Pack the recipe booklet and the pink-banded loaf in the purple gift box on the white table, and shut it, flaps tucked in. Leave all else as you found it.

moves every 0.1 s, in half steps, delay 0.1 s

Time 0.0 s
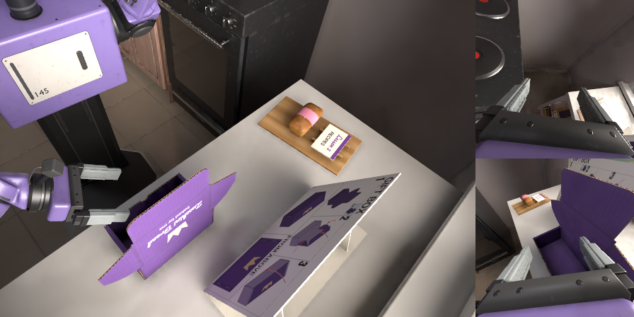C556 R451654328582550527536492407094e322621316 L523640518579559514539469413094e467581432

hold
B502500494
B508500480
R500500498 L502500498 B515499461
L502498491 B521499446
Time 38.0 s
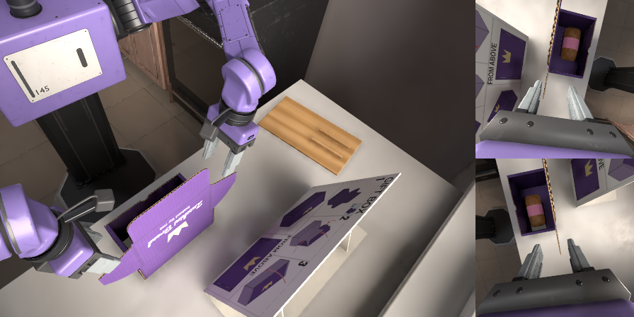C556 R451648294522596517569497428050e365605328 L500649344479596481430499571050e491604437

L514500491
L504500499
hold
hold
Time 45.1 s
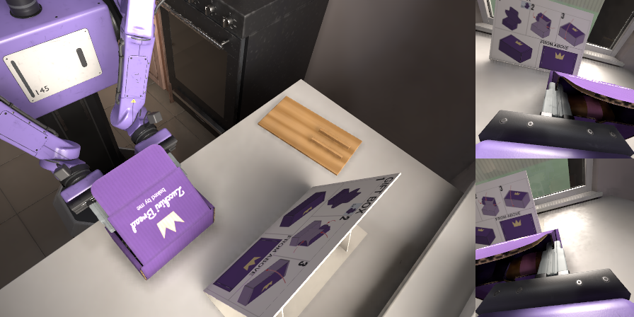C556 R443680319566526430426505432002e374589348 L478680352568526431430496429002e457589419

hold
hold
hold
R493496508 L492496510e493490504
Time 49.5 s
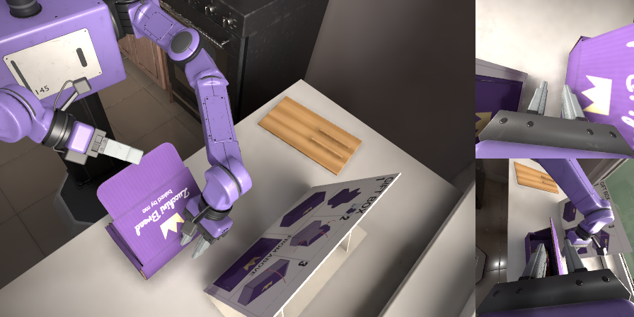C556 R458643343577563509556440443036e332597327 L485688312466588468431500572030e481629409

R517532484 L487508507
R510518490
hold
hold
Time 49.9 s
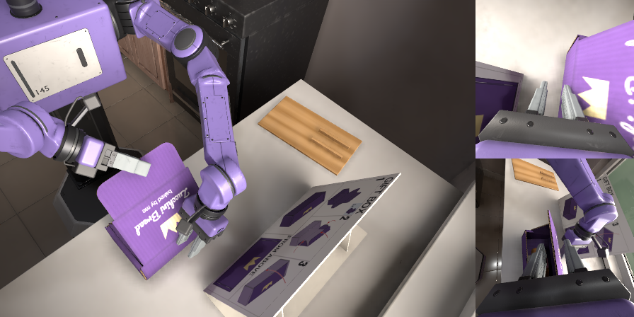C556 R460648340577563510556440443036e336599326 L483689313466588467430500572030e482628411

hold
R498500500500500500472 L500500502
hold
hold
R500500500500500500497
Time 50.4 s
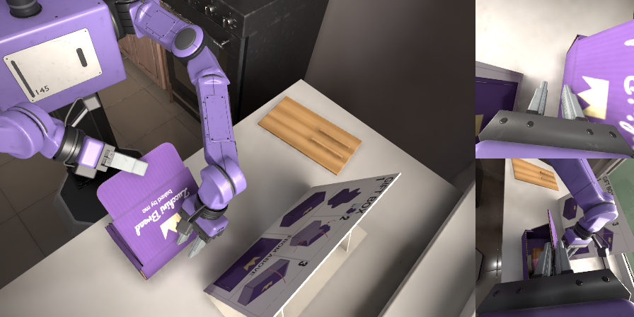C556 R460648340577563509556440443007e336599326 L483689313466588467430500572030e482628411

hold
hold
R500500502495500497500
R498504502490500490500
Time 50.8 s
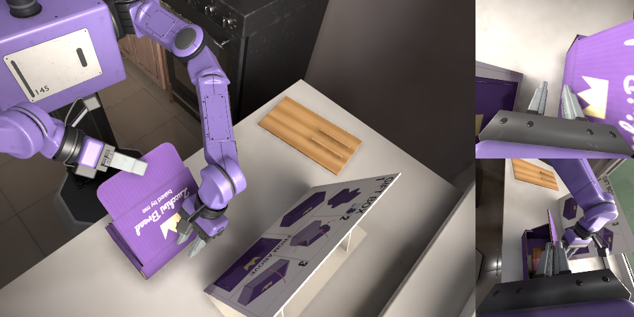C556 R460648340577563509556440443006e336599326 L483689313466588467430500572030e482628411

R497506505482502483500
R495508505479502480500
R493510506479500480500e498456537
R491514508480498482500
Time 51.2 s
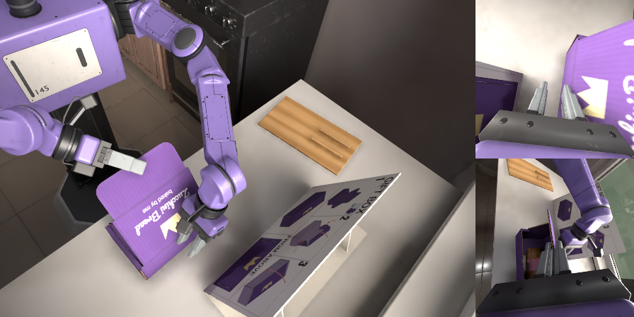C556 R460649341583556503549429449006e335594329 L483689313466588468431500572030e482628411

R491516508479498480500 L500500500500498500500
R495516505474500475500
R498516502468500466500
R498520500463502461500 L500502498
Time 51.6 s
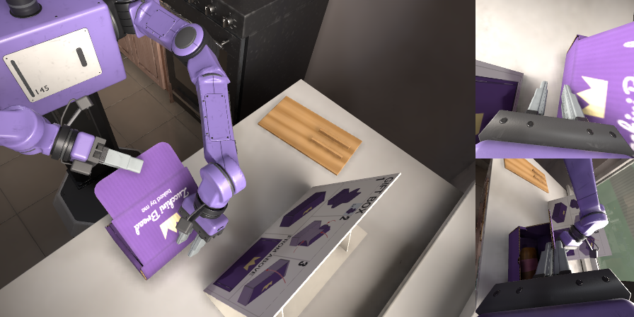C556 R458652343589545497540417461006e332599326 L483689313467588467430500571030e483628412

R500524500460502455500
R502526498458500454500
R503528495457500452500
R505528493457500452500
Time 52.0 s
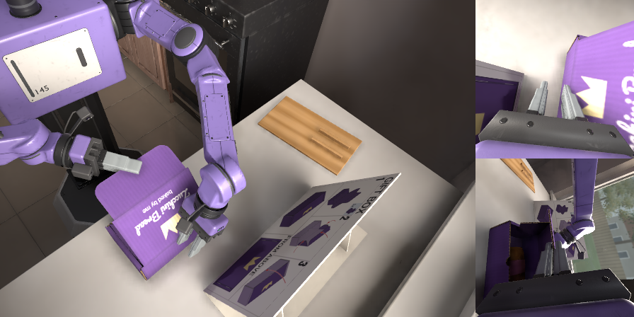C556 R457656344597519489517403485006e330620317 L483689313467588467430501571030e483628412

R505530493457500452500
R506530491456500454500
R508530488456502454500
R510528488458502456500
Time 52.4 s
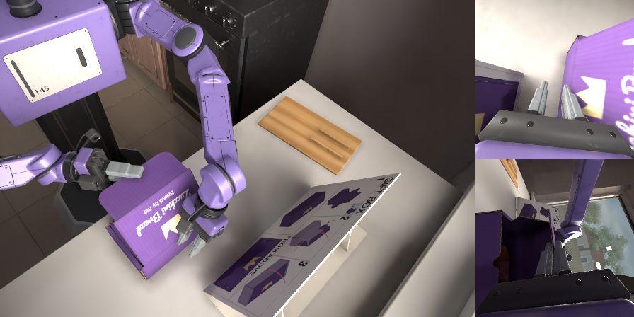C556 R458660343599488488490401511006e332638313 L483689313467588467430500571030e483628412

R510526488461502459500
R508520490469500468500
R506514491479500478500
R505508493489500488500
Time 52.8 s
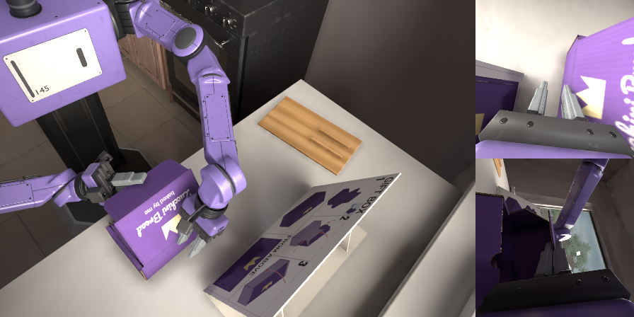C556 R459665342593464494468411533006e337650314 L483689313467588467430500571030e483628412

hold
hold
hold
R505514493508502507529
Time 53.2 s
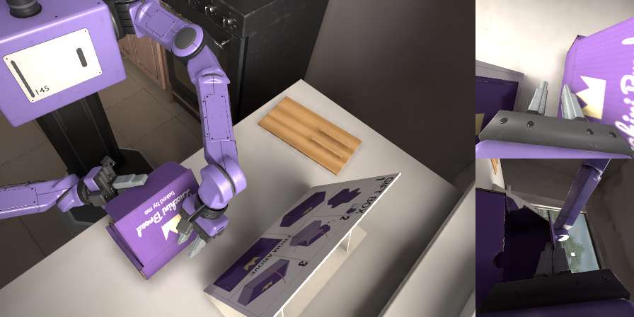C556 R459665341592461495465413535006e339652314 L483689313467588467430500571030e482628411

R506528491515502515500
R506536491526502525500
R503534493533500532500
R500528498541500540500
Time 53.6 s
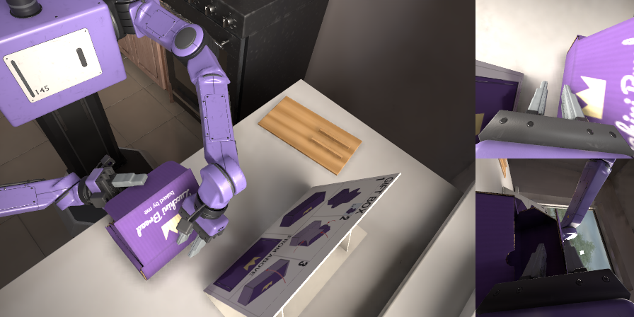C556 R460669340595471491474407527036e339651314 L483689313467588467430500571030e482628411

R495528503547500547500
R493522506550500551500
R493520506550500551500
R495518503550500551500
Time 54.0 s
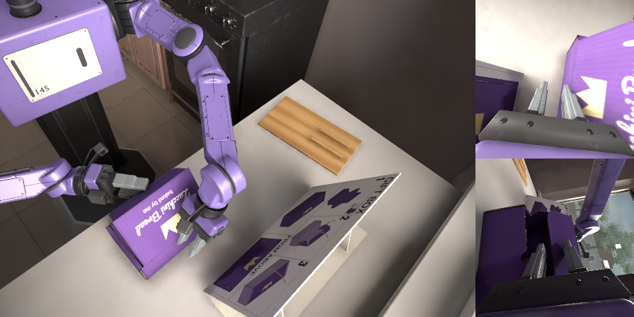C556 R459674341599500487500400499036e336643313 L483689313467588467430500571030e482628411

R495516503550500553500e502416508
R495516505550500553500e507406513
R495516505550500551500
R495518507542502542500
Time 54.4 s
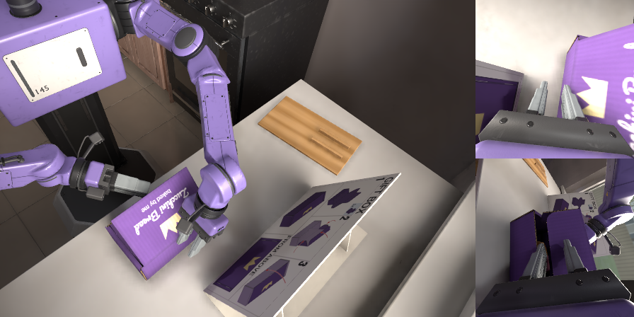C556 R458677342594534493530409470036e335629314 L483689313467588467430500571030e483628411

R495520505531502532500
R493532506518502519500
R493542506
R495546505503500504500
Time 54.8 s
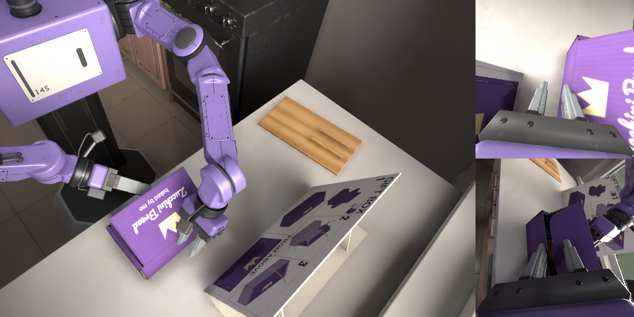C556 R456681344587550499544423454035e338617317 L483689313467588467430500571030e483628412

R495540505
R498526502
R500514500
hold
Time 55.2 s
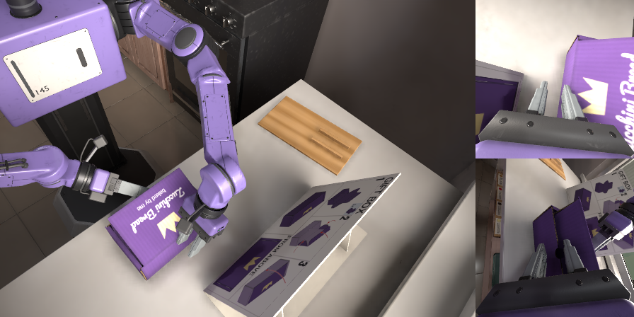C556 R455686345586550500545423454035e338622315 L483689313467588467430500571030e483628412

hold
hold
Re500508498
Re492524493
Re486538491
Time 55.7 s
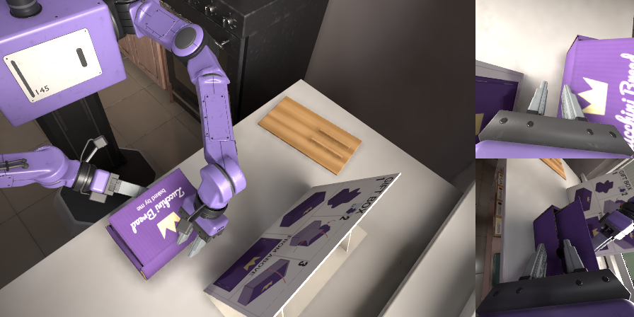C556 R455687345586550500545423454035e338623315 L483689313467588467430500571030e483628412

Re488546492
R491500508e480540494 L502486502
R478498521 L507462503
R457488527503502504500 L504428507
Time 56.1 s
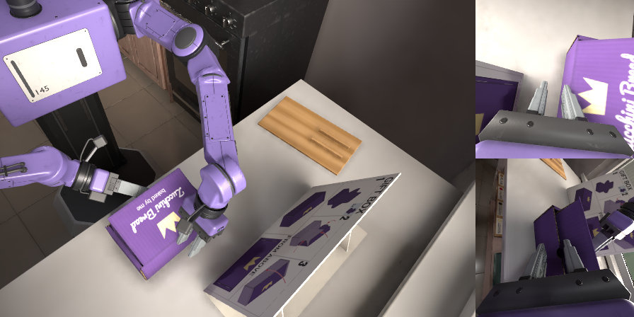C556 R455687346586551500545423454035e336629314 L483688313467588467430500571030e483628412

R439472521509504506500 L495404517
R424454498517506511500 L464408532e513426542
R417440473526508515500 L431430549e521420561
R417430456528510519500e389436548 L412464557e522430567
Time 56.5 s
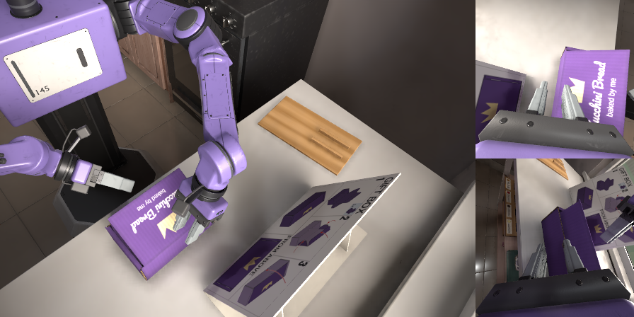C556 R444682348584554501547429448035e326627315 L481673316467588467430500571030e484620415

R422426449530512518500e390464550 L410488560
R426426450530512518500e399498546 L425512552
R426426450532512518500e408528540 L444534544
R432436459528508517500e427538532 L462548533
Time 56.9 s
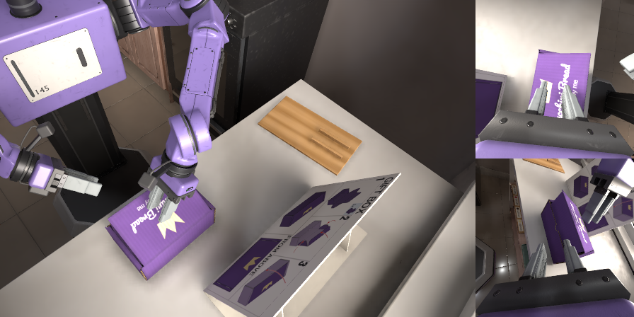C556 R429669339578562506549445432035e307620324 L466671326467588467430501571030e487609426

R447450470523504514500 L474552524
R468468482514502509500 L483548518
R486484491 L490542510
L495536505
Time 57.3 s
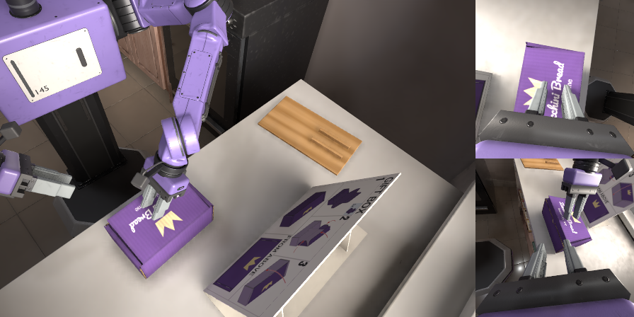C556 R421661334574566512550458424035e296626328 L462679330467588467430500571030e490610429

L498530502
L498522502
hold
hold
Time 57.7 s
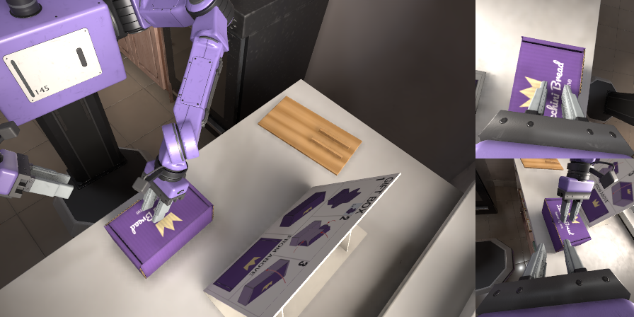C556 R420660334573567512550458424035e296626328 L461684331467588467430500571031e490612429

hold
L500486502500500500529
L503466504
L511436514
L520420528
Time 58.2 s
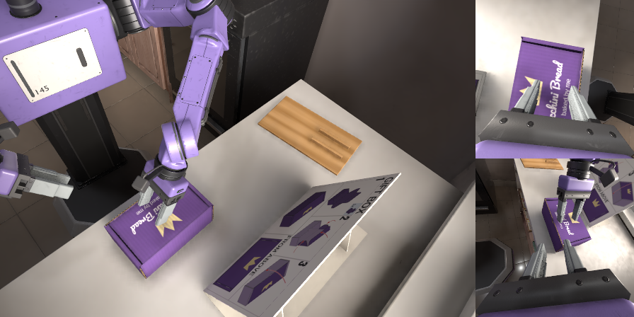C556 R420661334573567512550458424035e296626328 L461682331467588467430501571060e490611429

L533420550
L543430567
R500500500 L547442576e515474581
L546450572
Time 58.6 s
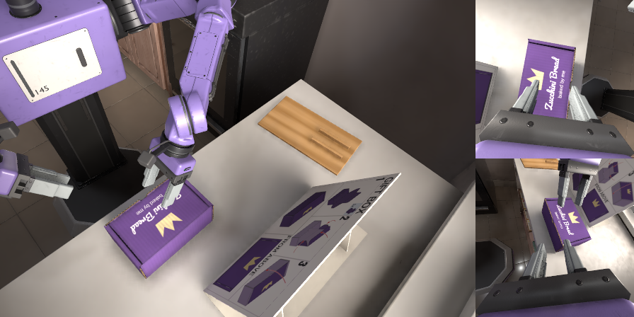C556 R420660334574567512550458424035e296626328 L466669338467588466430501571060e492606439

L537462558
L525474540
L513488522
hold
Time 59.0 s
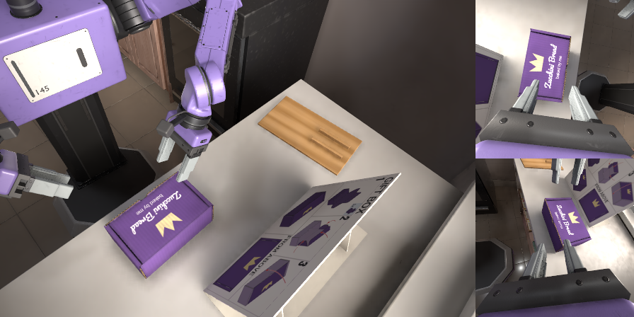C556 R420660334574567512550458424035e296626328 L473662349467588466430501571060e495603451

hold
hold
hold
hold
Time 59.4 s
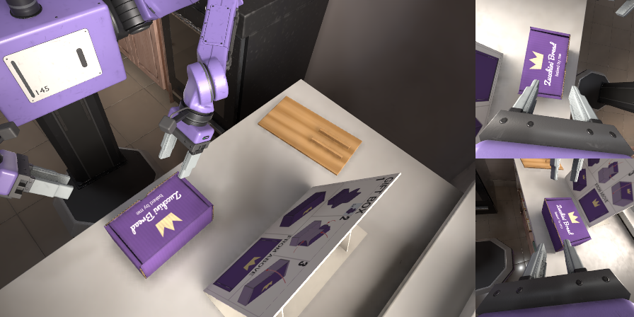C556 R420660334573567512550458424035e296626329 L474661350467588467430501571060e495603452

hold
hold
hold
hold
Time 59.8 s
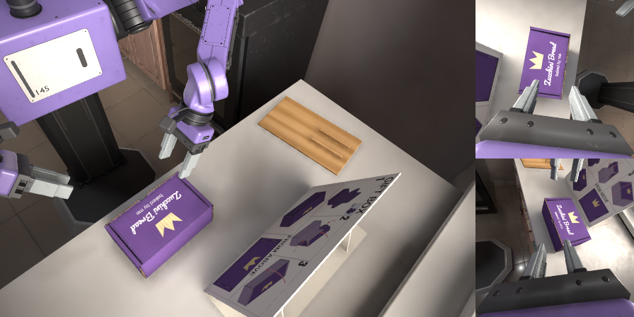C556 R420660334573567512550458424035e296626328 L474661350467588467430500571060e495603452

hold
hold
hold
hold
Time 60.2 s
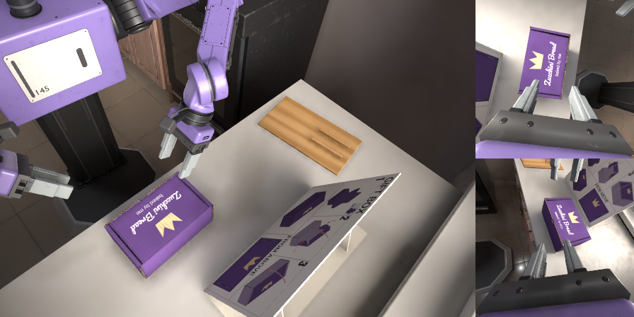C556 R420660334573567512550458424035e296626328 L474661350467588467430500571060e495603452

done
